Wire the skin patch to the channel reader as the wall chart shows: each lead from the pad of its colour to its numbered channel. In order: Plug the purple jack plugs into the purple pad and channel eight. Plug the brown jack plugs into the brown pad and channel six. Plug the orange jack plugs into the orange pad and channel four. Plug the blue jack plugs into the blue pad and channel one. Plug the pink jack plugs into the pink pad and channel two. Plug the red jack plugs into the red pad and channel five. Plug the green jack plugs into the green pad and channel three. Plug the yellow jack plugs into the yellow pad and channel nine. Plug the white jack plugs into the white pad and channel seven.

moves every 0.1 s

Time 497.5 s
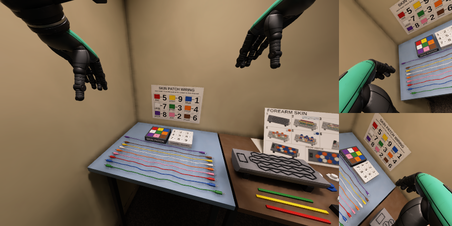C522 R559499334499600502491498600096t515488623i521606624m504606625r487607622l472604602e602487244 L450518326499600501510501400096t515512623i521394624m504394625r487393622l472396602e398524267 E495513

R500481500e498477498 L500480501500500500500e503480496
R500479500e498477498 L500480500e504481497
R500479501500500500500e498477498 L500480500e503481497
R499480501e498477499 L500480500e503480497
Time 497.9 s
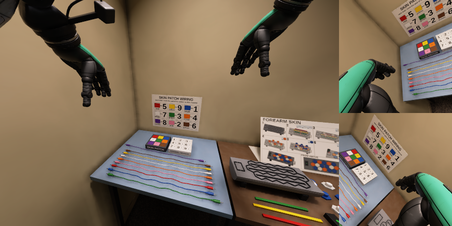C520 R558501339499600501491499600096t515488623i521606624m504606625r487607622l472604602e600489249 L449520331499600501510501400096t515512623i521394624m504394625r487393622l472396602e399528271 E495513

R499480500e498477498 L500480500e503480497
R500480500e498477498 L500480501e503480497
R500479501e498477499 L500479501e504480498
R500479501e498477500 L500479500e504480498
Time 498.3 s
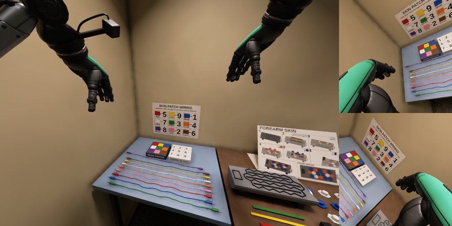C518 R558503344500600501491499600096t515488623i521606624m504606625r487607622l472604602e599490252 L449522336499600501510501400096t515512623i521394624m504394625r487393622l472396602e400530274 E495513

R500479501499500500500e498477499 L499480500499500500500e504480498
R500479500e498477499 L499479501e504480499
R500479501e499477499 L500479501e504481499
R500480501e500478499 L500480500e503482499
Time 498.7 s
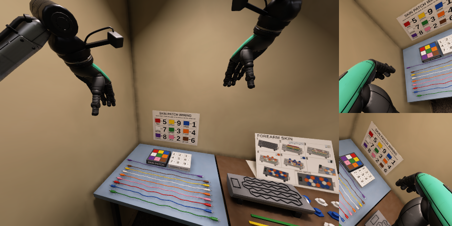C516 R557504348500600500490500600096t515488623i521606624m504606625r487607622l472604602e598491256 L448524340499600500510500400096t515512623i521394624m504394625r487393622l472396602e401532277 E495513

R500482501e501479499 L500482500e502483499
R500486500e502481498 L500486501e502486499
R500490501e502486499 L500490501e503491501
R500494501e501493501 L500494501e503497502
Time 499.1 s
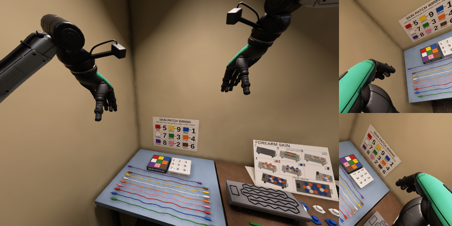C515 R557508350499600500490500600096t515488623i521606624m504606625r487607622l472604602e598492258 L448527342499600500510500401096t515512623i521394624m504394625r487393622l472396602e402535279 E495513

Re500498501 Le503501503
hold
hold
hold
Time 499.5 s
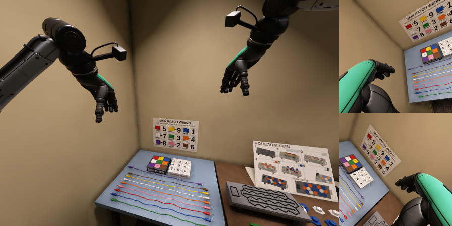C515 R557508351500600500491500600096t515488623i521606624m504606625r487607622l472604602e598492258 L448527343499600500510500400096t515512623i521394624m504394625r487393622l472396602e402537280 E495513

hold
E500502
E503519
E507548
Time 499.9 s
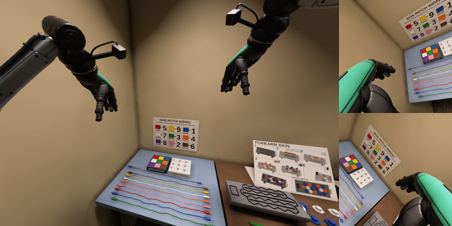C516 R557507351500600500491500600096t515488623i521606624m504606625r487607622l472604602e598492258 L448527343499600500510500400096t515512623i521394624m504394625r487393622l472396602e402536280 E495514

E513582
E516606
E517611
E514596
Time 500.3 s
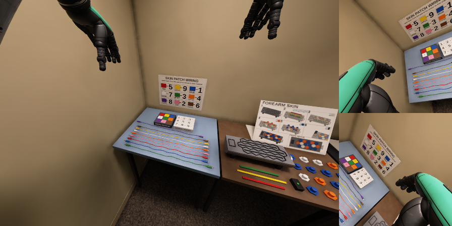C537 R565498348500600500497500600096t515488623i521606624m504606625r487607622l472604602e600483253 L455518347499600500504500400096t515512623i521394624m504394625r487393622l472396602e406527287 E498536

E510563
hold
hold
hold
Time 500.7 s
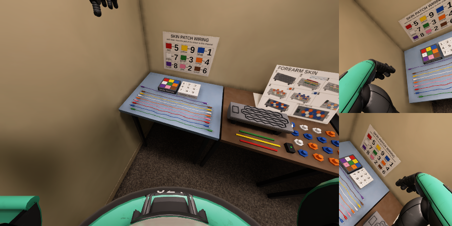C550 R569494348500600500501500600096t515488623i521606624m504606625r487607622l472604602e600478252 L460513351499600500500500400096t515512623i521394624m504394625r487393622l472396602e408523293 E500548

hold
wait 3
Li499500500m500505500r500501500
Li497500500m500529496r500518501l500505503
Li496500500m501553477r501548490l503533506
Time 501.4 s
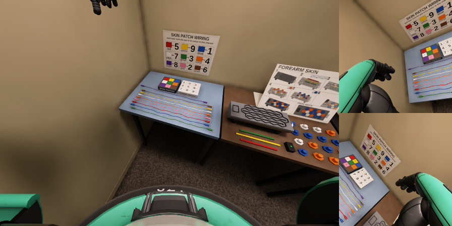C550 R569494348500600500501500600096t515488623i521606624m504606625r487607622l472604602e600478252 L460513351499600500500500400093t515512623i519394624m504414623r488405623l472399604e408523293 E500549

Li495500500m502552460r502562461l507560489
Lm502530456r502543450l507557460
Lm501510472r501517459l502528455
Lm500501489r501502484
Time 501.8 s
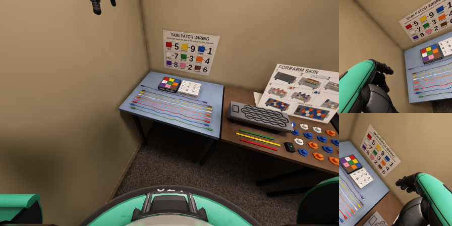C550 R569494348500600500501500600096t515488623i521606624m504606625r487607622l472604602e600478252 L460513351499600500500500400072t515512623i515395624m506456576r490460571l478462566e408523293 E500549

Lm500501497l500499489
Lr500500496l501500496
hold
Lr500500498
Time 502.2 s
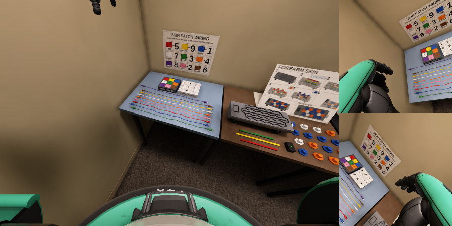C550 R569494348500600500501500600096t515488623i521606624m504606625r487607622l472604602e600478252 L460513351499600500500500400072t515512623i515395624m506457575r490460566l479461560e408523293 E500549

Ri499500500m500491500r500498500 Lr500500499
Ri497500500m500470494r500475500l501490505
Ri495500500m501448474r501445484l504460505
Ri495500500m502450454r502441458l507438483
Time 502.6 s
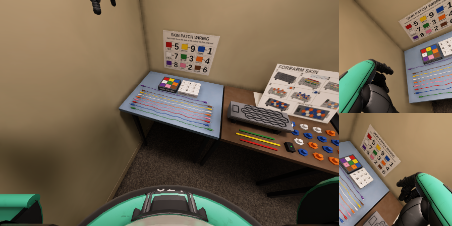C550 R569494348500600500501500600081t515488623i517605624m505561609r488563614l474576610e600478252 L460513351499600500500500400072t515512623i515395624m506457575r490460566l479461560e408523293 E500549

Rm502471458r502463446l506449456
Rr501488463l503477457
Rl500498474
Rm500500498r500501497l500500494
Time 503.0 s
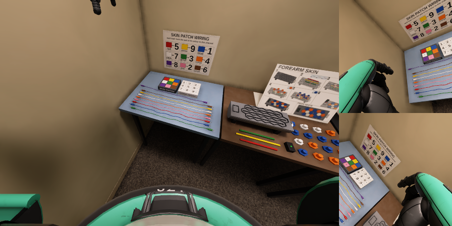C550 R569494348500600500501500600072t515488623i515605624m506544575r490540567l478539562e600478252 L460513351499600500500500400072t515512623i515395624m506457575r490460566l479461560e408523293 E500549

Rm500500499r501501499l501500498
Rl501500498
Rr500500499
L500502502
L500506506501500501500
Re500500499 L501511512502501501500e503512504
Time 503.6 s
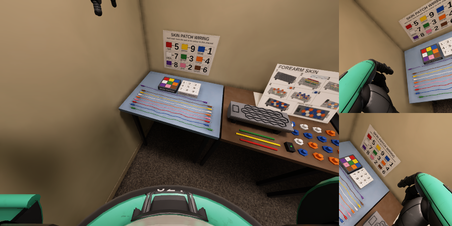C550 R569494348500600500501500600072t515488623i515605624m506544575r490540566l479539560e600478252 L460514352499600500500500400072t515512623i515395624m506457575r490460566l479461560e408523293 E500549

L501517518503502501500e506519506
L501524523504502502500e505525505
L500530526505502503500e505529504
L498536529506501504500e509534505
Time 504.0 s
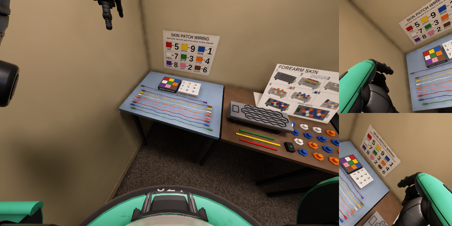C550 R569494348500600500501500600072t515488623i515605624m506544575r490540566l479539560e600478251 L460524361496600506497506400072t515512623i515395624m506457575r490460566l479461560e410533295 E500549

L496541530506501505500e509540502
L494546530507501506500e509544499
L491552529507501507500e509547495
L487557526507500509500e510551491
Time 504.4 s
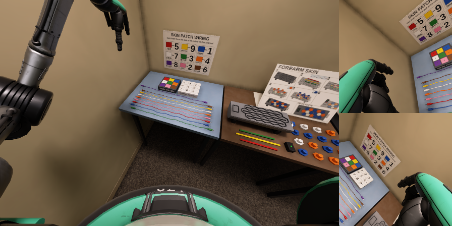C550 R569494348500600500501500600072t515488623i515605624m506544575r490540566l479539560e600478252 L458540373490599514495513401072t515512623i515395624m506457575r490460566l479461560e415550295 E500549

L483560522506500511500e511551486
L479563517505499513500e511552481
L475565511505498515500e511550476
L472566504503498516500e511549471
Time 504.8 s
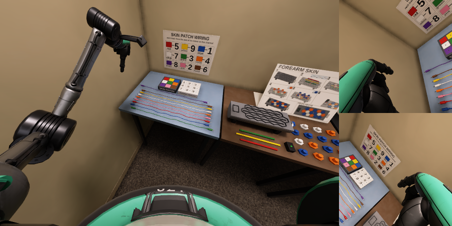C550 R569494348500600500501500600072t515488623i515605624m506544575r490540566l479539560e600478251 L448568382472594521493520402072t515512623i515395624m506457575r490460566l479461560e419571288 E500549

L470564497502498517500e511545468
L469562490500498518500e511541466
L469558485499498519500e511536465
L471552482497499519500e510530465
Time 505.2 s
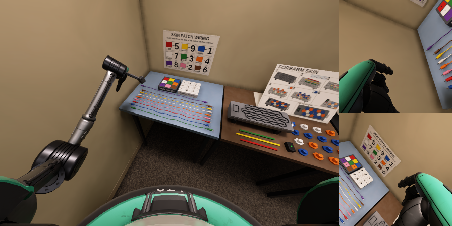C550 R569494348500600500501500600072t515488623i515605624m506544575r490540566l479539560e600478251 L434594379449584520490518402072t515512623i515395624m506457575r490460566l479461560e424589274 E500549

L473546479496499518500e509525467
L475540479496499516500e508521469
L479533480496500514500e507517473
L483526482496500512500e505512478
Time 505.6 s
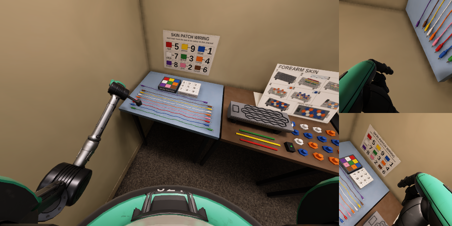C550 R569494348500600500501500600072t515488623i515605624m506544575r490540566l479539560e600478252 L423610370431571515488510401072t515512623i515395624m506457575r490460566l479461560e427598261 E500549

L488518486497500509500e504508483
L492511491498500506500e503505489
R500500500 L496505496
hold
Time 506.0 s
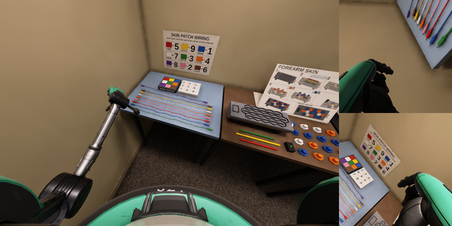C550 R569494348500600500501500600072t515488623i515605624m506544575r490540566l479539560e600478252 L419616366425565513487505401072t515512623i515395624m506457575r490460566l479461560e428600256 E500549

hold
hold
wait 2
B502500499
B506501496
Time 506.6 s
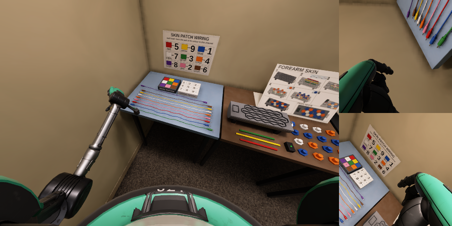C550 R569493348500600501501500600072t515488623i515605624m506544575r490540566l479539560e600478252 L419616366425565513487505401072t515512623i515395624m506457575r490460566l479461560e428600257 E500549

B512503493
B518504490
B523505487
B527506484
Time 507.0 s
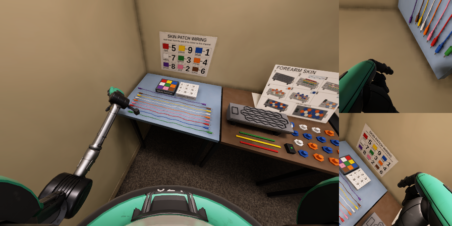C550 R569494348500600500501500600072t515488623i515605624m506544575r490540566l479539560e601478251 L419616366425565513487505401072t515512623i515395624m506457575r490460566l479461560e429600255 E500549

B532507481
B536508479
B539508478
B541508476
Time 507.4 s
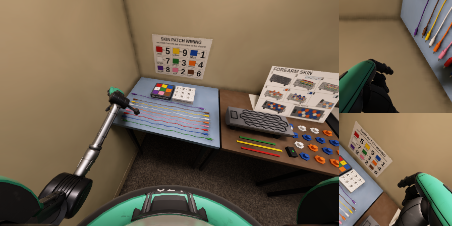C550 R569493348500600501501499600072t515488623i515605624m506544575r490540566l479539560e601478251 L419616366425565513487505401072t515512623i515395624m506457575r490460566l479461560e429600254 E500549

B543509475
B543509475
B543509475
B541509476
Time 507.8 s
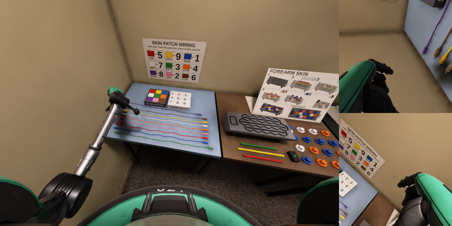C550 R569494348500600500501500600072t515488623i515605624m506544575r490540566l479539560e601478250 L419616366425565513487505401072t515512623i515395624m506457575r490460566l479461560e429600253 E500549

B540509477
B537508479
B534507480
B530506483
